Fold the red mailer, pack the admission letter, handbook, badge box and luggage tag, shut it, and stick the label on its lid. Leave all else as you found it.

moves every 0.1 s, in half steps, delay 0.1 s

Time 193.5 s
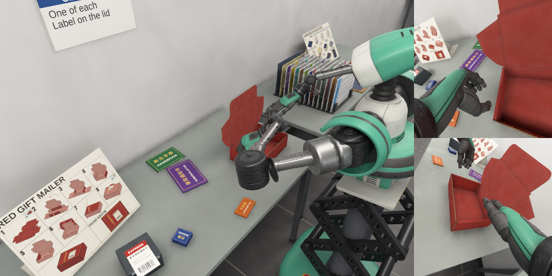C537 R593702559493600493402492482029t555604574i527643597m505654602r482645598l460623585e704638558 L535703492505597522599497488035t515478624i521428625m504429625r488428622l472426610e525646399

R583484560508532485500 L476496476496538504500
R582482562508530485500 L474494475495538506500
R579484558506528484500 L476496474493538505500
R551490537503518490500 L476496476494538503500
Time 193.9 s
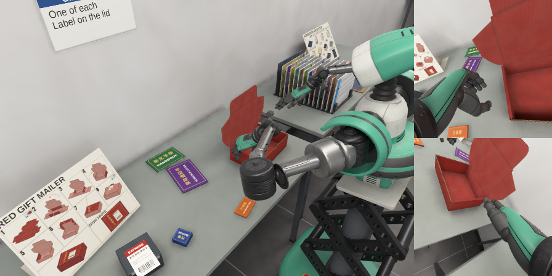C537 R609699571501600498400501502029t555604574i527643597m505654602r482645598l460623585e713638553 L531702488507598518594500465035t515478624i521428625m504429625r488428622l472426610e527645389

R519496516503508494500 L474494475494538503500
L472494475494538503500
L474496475496540504500
L474494475496540504500
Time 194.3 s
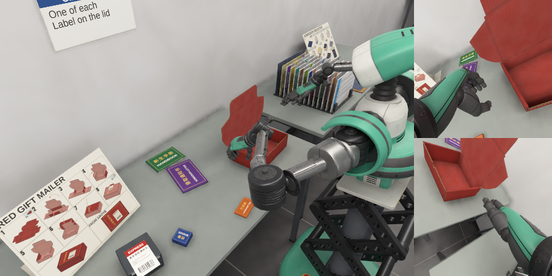C537 R615698575505600499401505511029t555604574i527643597m505654602r482645598l460623585e717638550 L526701483508599511581500441035t515478624i521428625m504429625r488428622l472426610e532642379

L476494476495538506500
L476494476493538505500
L476496476494538503500
L474494475494538503500
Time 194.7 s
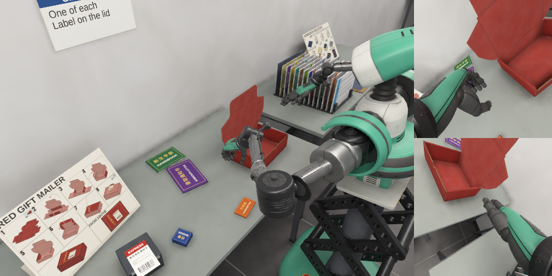C537 R615698575505600499401505511029t555604574i527643597m505654602r482645598l460623585e717638550 L521700478507600505561500421035t515478624i521428625m504429625r488428622l472426610e536641371

L474494473494538503500
L476494474493540505500
L476494474493540505500
L476494476496540504500
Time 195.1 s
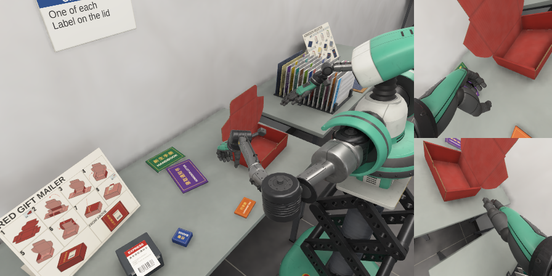C537 R615698575505600499401506510029t555604574i527643597m505654602r482645598l460623585e717638550 L515699472504600499538497407035t515478624i521428625m504429625r488428622l472426610e538640368

L478496478496536504500
L485498485496524504500
hold
hold
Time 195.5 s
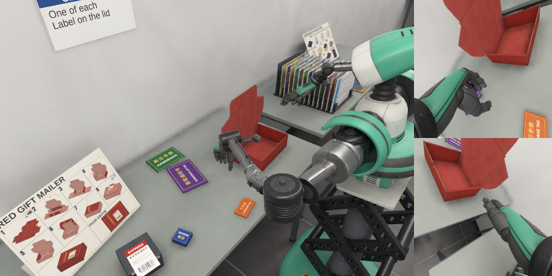C537 R615698575506600499401506510029t555604574i527643597m505654602r482645598l460623585e717638550 L511698468501600495515495401035t515478624i521428625m504429625r488428622l472426610e539640367

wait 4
R500498500
hold
hold
hold
B499503500
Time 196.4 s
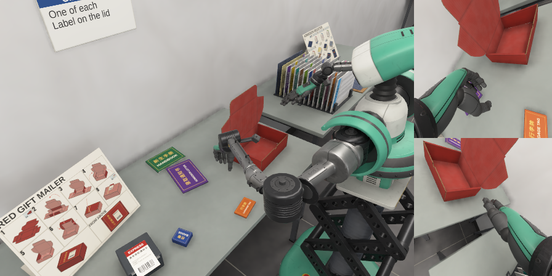C537 R615698576506600499401506510029t555604574i527643597m505654602r482645598l460623585e717638550 L511698468500600495514495401035t515478624i521428625m504429625r488428622l472426610e538640367

B497512500
B493524500
B490534500
L495502489502500498500 B489537500
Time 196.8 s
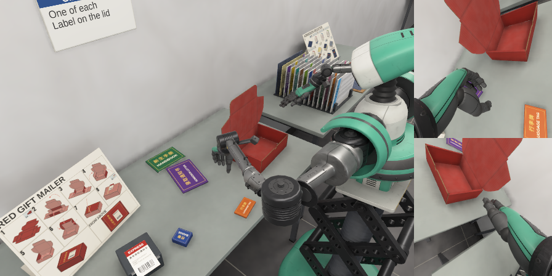C537 R613698571505600499401505510029t555604574i527643597m505654602r482645598l460623585e715638546 L508698463500600494514494401035t515478624i521428625m504429625r488428622l472426610e536640363

B490534500
B493526500
B496514500
B497508496
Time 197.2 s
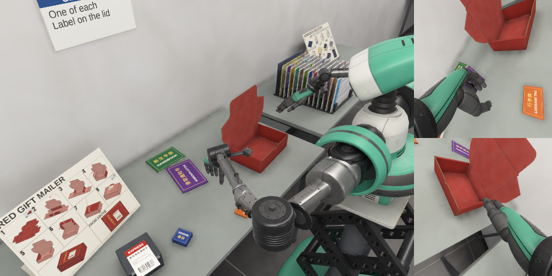C537 R605697557506600500401506510029t555604574i527643597m505654602r482645598l460623585e708638534 L501699449501600495514495401035t515478624i521428625m504429625r488428622l472426610e530640350

B495512488
B491522477
B487531467
L495500489 B485538460
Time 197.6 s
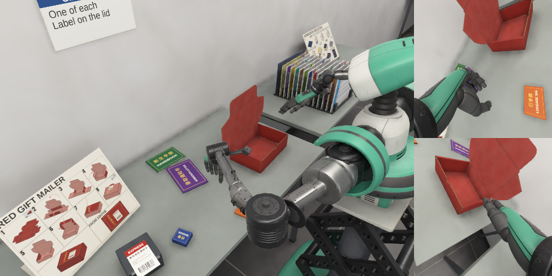C537 R610698554505600499401505515029t555604574i527643597m505654602r482645598l460623585e709638526 L501698451500600494509494401035t515478624i521428625m504429625r488428622l472426610e525640349

B484543455
B483543454
B484542455
B485538459
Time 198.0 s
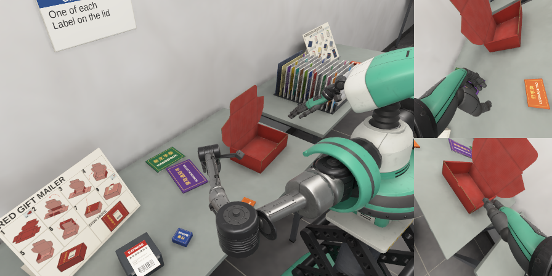C537 R618698538505600499404506527029t555604574i527643597m505654602r482645598l460623585e713638499 L497698449500600495497495400035t515478624i521428625m504429625r488428622l472426610e509640346

B488532466
B491522476
R502502504 B495512487
hold
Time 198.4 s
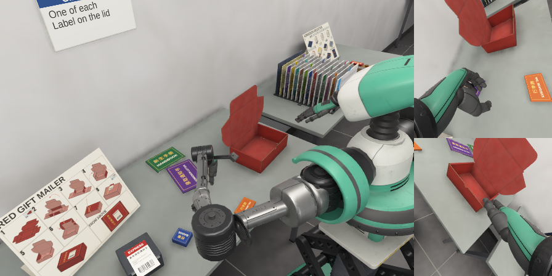C537 R622697527505600499407506535029t555604574i527643597m505654602r482645598l460623585e715638478 L494698449500600495488495401035t515478624i521428625m504429625r488428622l472426610e496640346

hold
hold
hold
hold
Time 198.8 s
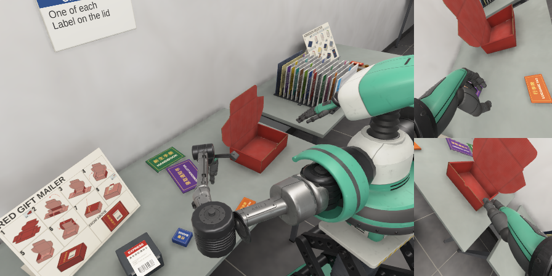C537 R623698528505600498407505536029t555604574i527643597m505654602r482645598l460623585e715638477 L495698450499600495488495401035t515478624i521428625m504429625r488428622l472426610e495640346

hold
hold
hold
Lt500503501i500496500m500498500
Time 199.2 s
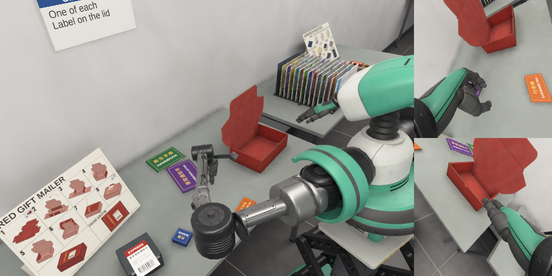C537 R623698527505600498407506536029t555604574i527643597m505654602r482645598l460623585e715638477 L494698450499600495488495401035t515478624i521428625m504429625r488428622l472426610e495640346

Lt500517502i500479499m499488501r500495500l500498500
Lt498536497i500463494m499468497r499479499l499489499
Lt499545488i500453484m500453488r499459492l498473493
Lt501537483m500458484r500454485l496461483
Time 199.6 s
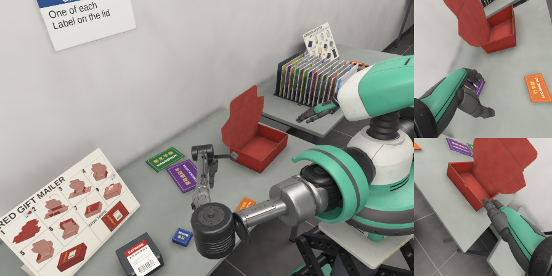C537 R623698527505600498407506536029t555604574i527643597m505654602r482645598l460623585e715638477 L494698450499600495488495401088t514505624i521398622m504405624r487413622l472418609e495640346

Lt501523485i500482489m500477488r501468487l498468482
Lt501510491i500492494m500489493r501485492l500479482
Lr500492495
Lt500501498r500496497
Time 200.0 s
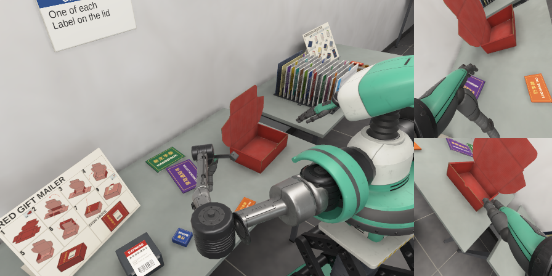C537 R623698527505600498407506536029t555604574i527643597m505654602r482645598l460623585e715638477 L494698450499600495488495401096t515536607i521371608m504371609r488373607l470379588e495640346

L495502508500490500500l499497496
L488504517502476500500l499497496
L482506524502464500500l499497496
L479508526502462502500
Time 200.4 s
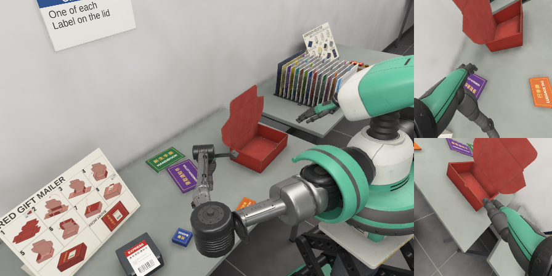C537 R623698527505600498407506536029t555604574i527643597m505654602r482645598l460623585e715638477 L493699452500600496499496400096t515536606i521370607m504370609r488369605l470378587e495640347

L479508526502462502500
L481506526502462502500
L481506528502460500500
L481506528502460500500
